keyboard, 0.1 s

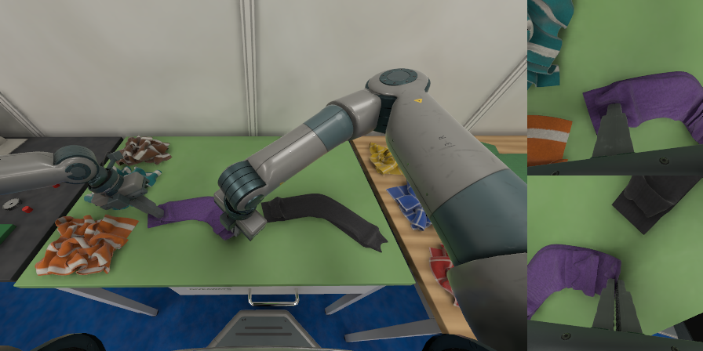R -77 524 258, -16 98 15, 70 22 -68, 4. L -340 554 331, 30 95 9, 92 -31 23, 0. Base. Head 0 48. Camera 1373, 0 75 67, 100 0 0

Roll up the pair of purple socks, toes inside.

R> d4 f2 s3 i1 j1 x4
